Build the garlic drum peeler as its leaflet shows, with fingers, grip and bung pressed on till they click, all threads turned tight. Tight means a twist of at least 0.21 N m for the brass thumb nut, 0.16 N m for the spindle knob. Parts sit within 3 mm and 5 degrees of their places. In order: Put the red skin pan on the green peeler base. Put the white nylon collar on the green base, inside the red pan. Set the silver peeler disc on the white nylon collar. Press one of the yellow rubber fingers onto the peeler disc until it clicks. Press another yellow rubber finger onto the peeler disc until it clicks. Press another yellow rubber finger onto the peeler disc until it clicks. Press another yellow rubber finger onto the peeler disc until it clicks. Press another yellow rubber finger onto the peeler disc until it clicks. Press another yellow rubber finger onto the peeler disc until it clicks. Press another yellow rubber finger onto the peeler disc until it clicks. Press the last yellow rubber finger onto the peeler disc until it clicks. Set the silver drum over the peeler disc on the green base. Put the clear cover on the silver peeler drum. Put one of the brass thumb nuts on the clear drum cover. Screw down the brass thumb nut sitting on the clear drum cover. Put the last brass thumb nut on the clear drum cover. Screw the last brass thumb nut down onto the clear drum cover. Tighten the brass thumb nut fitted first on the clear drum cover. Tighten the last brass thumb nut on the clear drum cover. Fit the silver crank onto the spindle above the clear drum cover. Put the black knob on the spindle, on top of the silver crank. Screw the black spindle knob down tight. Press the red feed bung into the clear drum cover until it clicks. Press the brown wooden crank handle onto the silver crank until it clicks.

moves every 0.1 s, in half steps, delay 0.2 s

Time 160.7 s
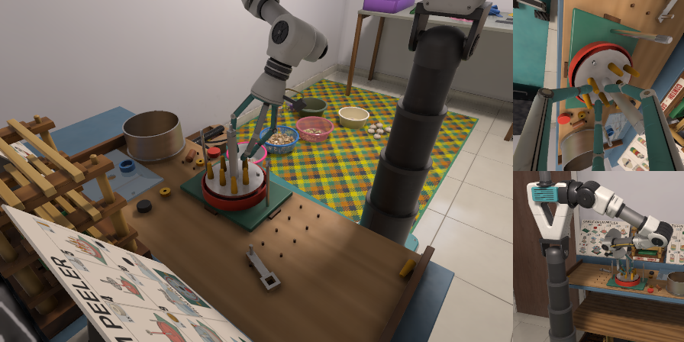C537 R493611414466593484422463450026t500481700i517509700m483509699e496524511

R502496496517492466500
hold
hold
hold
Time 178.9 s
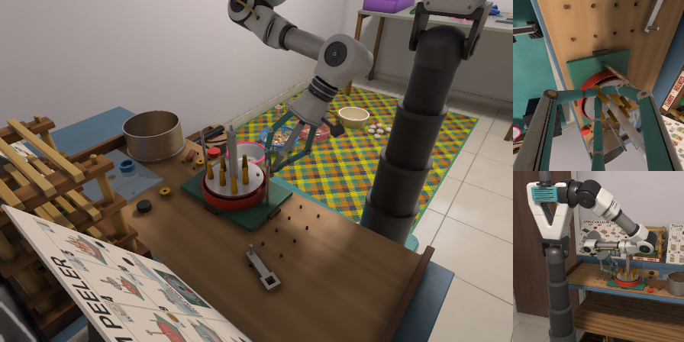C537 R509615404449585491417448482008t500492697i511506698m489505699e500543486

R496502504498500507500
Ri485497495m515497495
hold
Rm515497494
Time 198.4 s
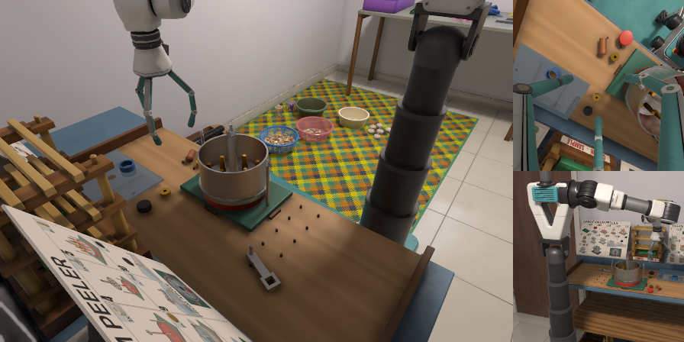C537 R442600425501600500582499443101t500443699i550529699m451528699e484503504

R376578523500452503500t500512500i490494500m510494500
R387572521500456503500t500511500i490494500m510494500
R413558517500464503500t500508499i490494499m510494499
R438540512501474504500t500501500i499499500m501499500
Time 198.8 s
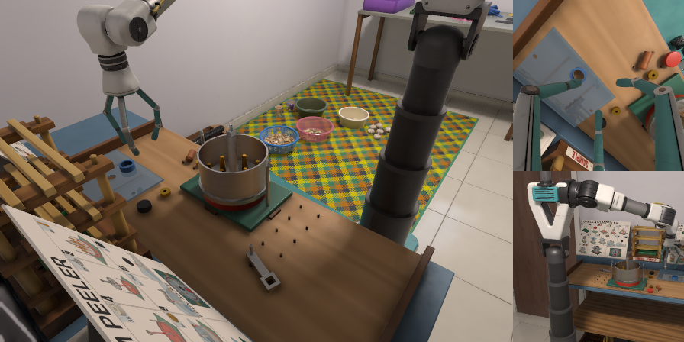C537 R420613429502600500594498467069t500460699i536521699m465521699e482509492

R468522507t500504500i496497500m504497500
R487510504500492503500t500500501i501500501m499501501
R499502501
Rm498501500
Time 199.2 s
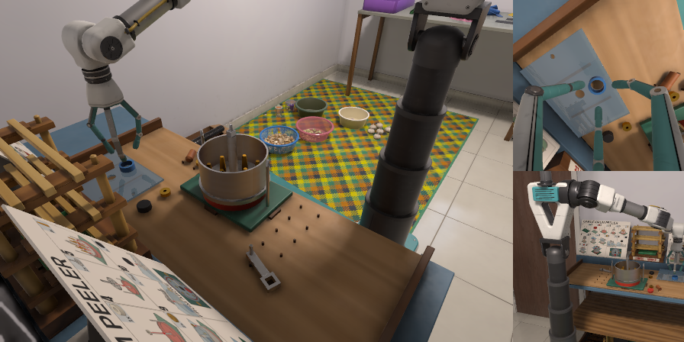C537 R409620431501600500598499481054t500466699i529517699m471516699e481515480

hold
hold
R506508500
R506516500501502501500
R504532499
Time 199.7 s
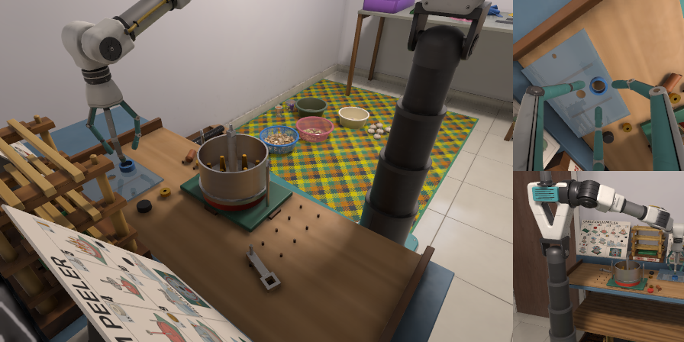C537 R409620431501600500598499482057t500465700i530517700m470518699e481515479

R503544500500502503500
R503550500
R504548502
R504534502
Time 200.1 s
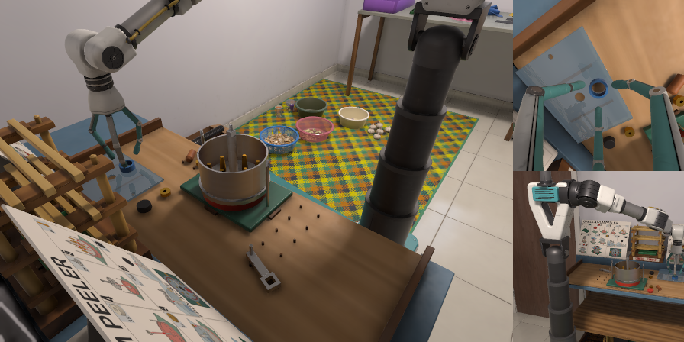C537 R409625431500600500598500481057t500465700i530517700m469517699e482517477

R504522499t500504500i497499500m502499500
Rt500509500i492496500m507496500
Rt500513500i489494500m510494500
Rt500511500i489494500m510494500
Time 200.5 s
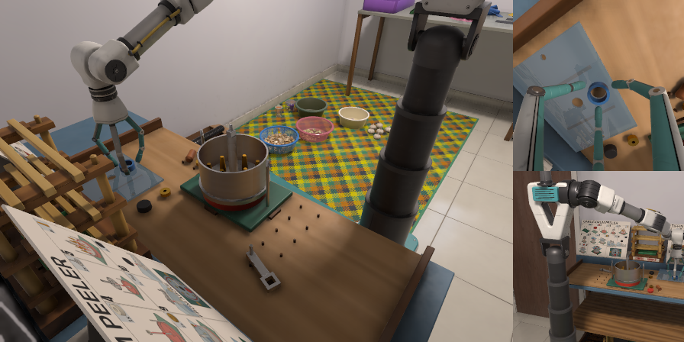C537 R409631431500600500598500481054t500467700i529517700m471517699e483521473

Rt500501500i499499500m504498500
Rt500509497i490494497m509495497
Rt500522492i474485489m525486490
Rt500534487i460477481m539478482
Rt500535486i457474478m542476479
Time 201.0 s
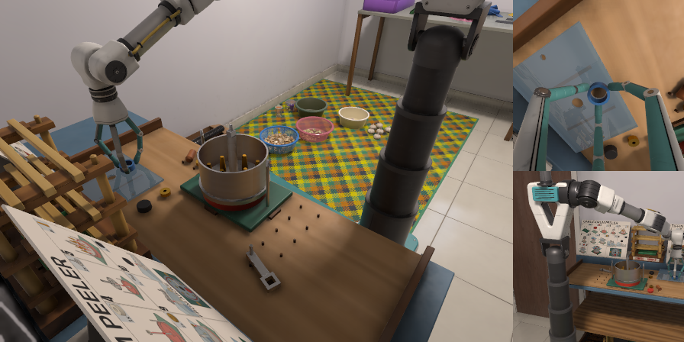C537 R409631431499600500598501481038t500475700i522513700m478513700e483521473

hold
Rt500533487m543476479
Ri458475479
hold
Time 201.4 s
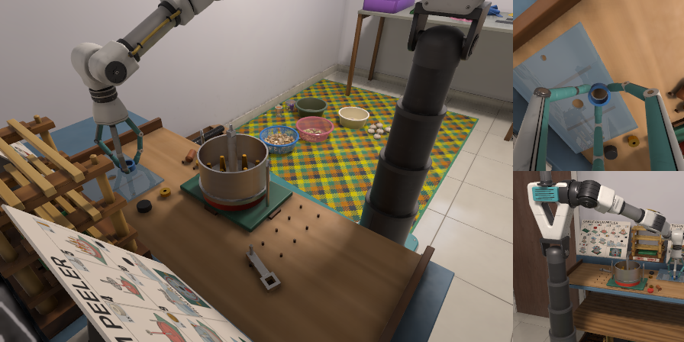C537 R409631431500600500598500481035t500478698i521512699m478512699e483521473

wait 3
R504496502
hold
hold
Rt500532488i457476479
Rm544476478
hold
R504496502
R504492502
R506482500i456477479
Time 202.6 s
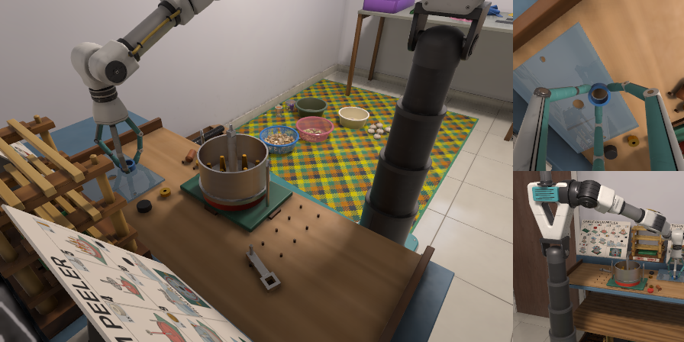C537 R409631431500600500598500481034t500479698i521512699m478513699e483521473

R511468501
R526448499
R547426498e491452580
R574404495e493436603
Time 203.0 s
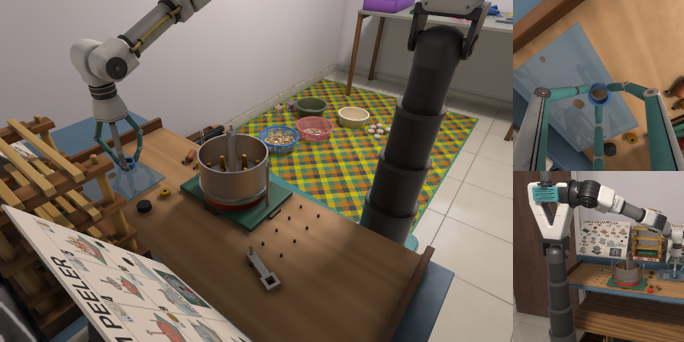C537 R409628431500600500598500481034t500479698i521512699m478513699e483520475

R596386497
R614376495
R622372495t500531488i456478479m544476478
R624372494
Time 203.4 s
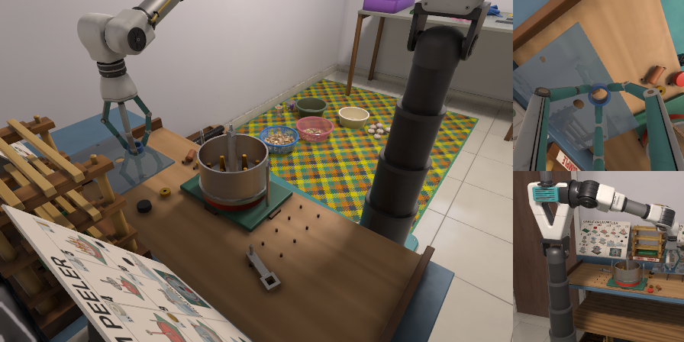C537 R420613430499600500598501481034t500479698i521512699m478513699e482511490

R624372494
R624376491
R627384488
R634406482
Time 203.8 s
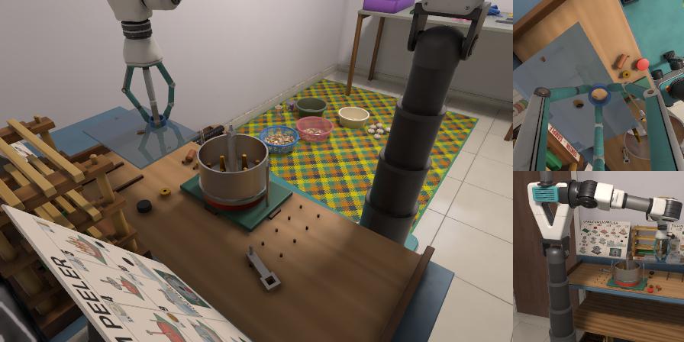C537 R440593429498600500598502481034t500479698i521513699m478513699e484499506

R645432472
R655460463t500531489i456479479m544477478
R660478456
R658492455
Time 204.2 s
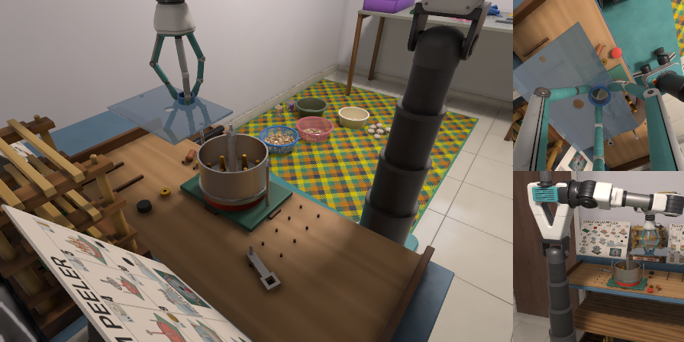C537 R462578426499600500598501481034t500479698i521513699m478513699e486492513

R647500457e490522474
R622514465e490522471
R586528476
R552536486
